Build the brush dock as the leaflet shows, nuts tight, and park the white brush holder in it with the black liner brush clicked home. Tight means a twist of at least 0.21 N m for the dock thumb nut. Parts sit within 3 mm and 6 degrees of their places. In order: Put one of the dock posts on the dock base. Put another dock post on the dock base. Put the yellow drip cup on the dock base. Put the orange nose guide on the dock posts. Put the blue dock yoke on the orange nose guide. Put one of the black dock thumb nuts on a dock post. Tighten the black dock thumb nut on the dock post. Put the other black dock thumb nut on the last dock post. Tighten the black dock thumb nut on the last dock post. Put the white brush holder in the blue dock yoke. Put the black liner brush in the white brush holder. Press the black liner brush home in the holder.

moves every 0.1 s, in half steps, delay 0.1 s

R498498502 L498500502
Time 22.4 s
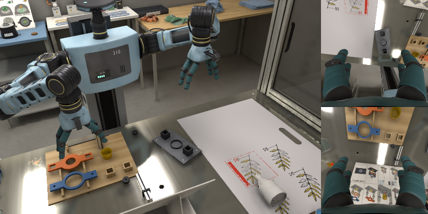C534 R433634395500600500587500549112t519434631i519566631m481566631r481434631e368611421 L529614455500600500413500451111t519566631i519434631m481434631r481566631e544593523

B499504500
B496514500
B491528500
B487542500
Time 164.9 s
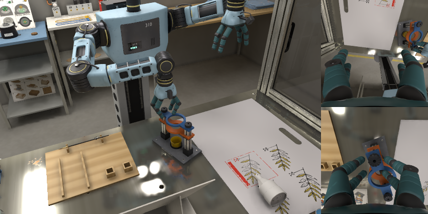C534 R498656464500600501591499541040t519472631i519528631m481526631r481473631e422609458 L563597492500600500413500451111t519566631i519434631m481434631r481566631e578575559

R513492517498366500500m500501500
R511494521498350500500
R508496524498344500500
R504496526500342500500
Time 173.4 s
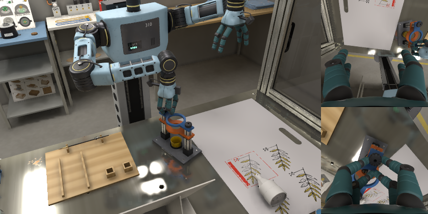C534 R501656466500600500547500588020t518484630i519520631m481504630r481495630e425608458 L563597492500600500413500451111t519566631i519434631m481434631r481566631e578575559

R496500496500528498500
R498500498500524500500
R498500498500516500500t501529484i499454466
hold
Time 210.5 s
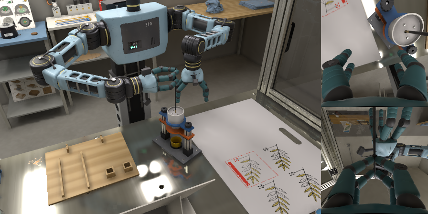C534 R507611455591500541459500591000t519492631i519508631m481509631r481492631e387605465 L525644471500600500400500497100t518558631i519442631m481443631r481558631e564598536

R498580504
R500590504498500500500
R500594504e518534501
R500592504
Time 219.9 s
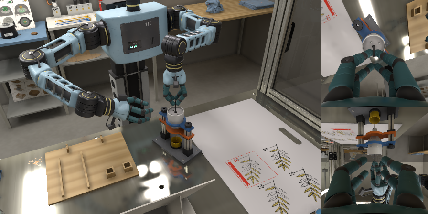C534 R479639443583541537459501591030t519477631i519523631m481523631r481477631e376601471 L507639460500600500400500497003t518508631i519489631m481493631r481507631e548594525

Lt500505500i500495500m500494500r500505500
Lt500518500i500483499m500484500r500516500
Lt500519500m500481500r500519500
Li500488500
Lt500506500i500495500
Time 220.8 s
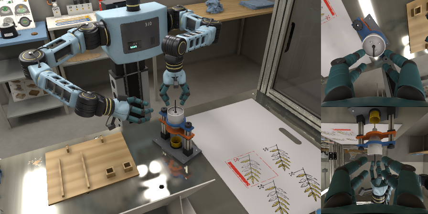C534 R479639443583541537459501591030t519477631i519523631m481523631r481477631e376601471 L507639460500600500400500497039t518528631i519472631m481472631r481528631e548594525

L532422522
L563420538e546458529
L590434552e571460549
L600452559e576468555
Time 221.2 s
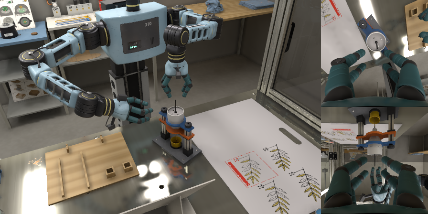C534 R479639442583541537459501591030t519477631i519523631m481523631r481477631e376601471 L510629462500600500400500498039t518528631i519472631m481472631r481528631e550589527

R502498502 L594466558e570474557
L579476549e556474552
Re506494496 L552486535e534478536
hold
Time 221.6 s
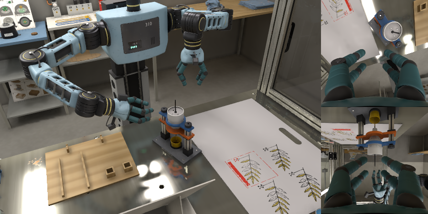C534 R480639443583542537459501591030t519477631i519523631m481523631r481477631e376601471 L525622470500600499400500498039t518528631i519472631m481472631r481528631e562584536

hold
hold
hold
hold
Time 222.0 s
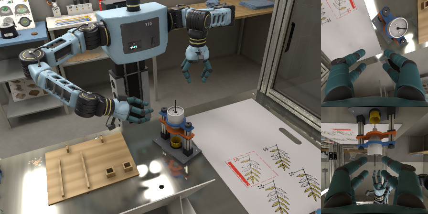C534 R479639442583541537459501591030t519477631i519523631m481523631r481477631e376600471 L529622472500600500400500498039t518528631i519472631m481472631r481528631e565582539

hold
hold
hold
hold
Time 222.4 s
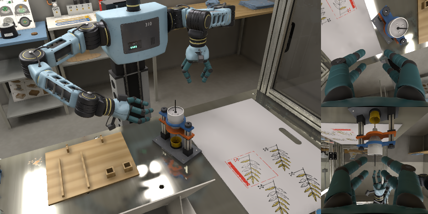C534 R480639442583541537459501591030t519477631i519523631m481523631r481477631e376600471 L529622473500600500400500497039t518528631i519472631m481472631r481528631e565582539

hold
hold
hold
hold
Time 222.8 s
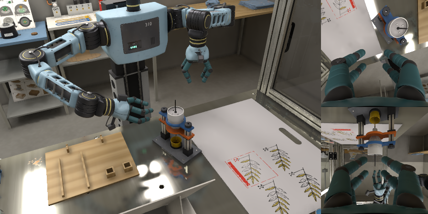C534 R479639442583541537459501591030t519477631i519523631m481523631r481477631e376600471 L529622472500600500400500497039t518528631i519472631m481472631r481528631e565582539

done
